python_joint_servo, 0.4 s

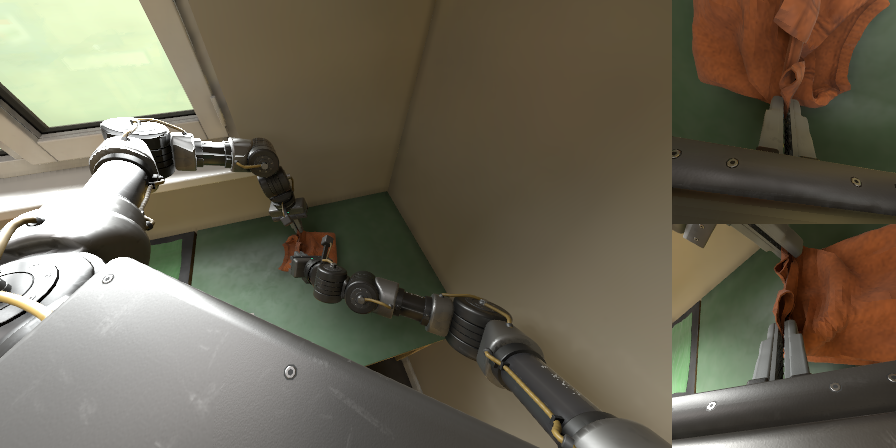R joints 43 -6 -95 89 -1 -50 88, 395 264 92, 43 70 -56, 56 -70 -45, 4. L joints 78 50 -102 98 -60 -3 -22, 491 318 82, 1 -21 -98, -38 90 -20, 4. Torso joints 825. Base. Head 22 53. Camera 119 28 713, 56 23 -80, 37 -93 0
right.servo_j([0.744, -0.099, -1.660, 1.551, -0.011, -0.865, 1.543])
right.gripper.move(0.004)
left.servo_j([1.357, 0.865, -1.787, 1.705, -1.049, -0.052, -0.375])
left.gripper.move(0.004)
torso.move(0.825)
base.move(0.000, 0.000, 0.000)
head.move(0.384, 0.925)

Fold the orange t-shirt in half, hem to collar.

right.servo_j([0.701, -0.103, -1.637, 1.437, -0.043, -0.659, 1.564])
right.gripper.move(0.001)
left.servo_j([1.317, 0.845, -1.812, 1.673, -1.036, -0.117, -0.394])
left.gripper.move(0.002)
head.move(0.382, 0.925)
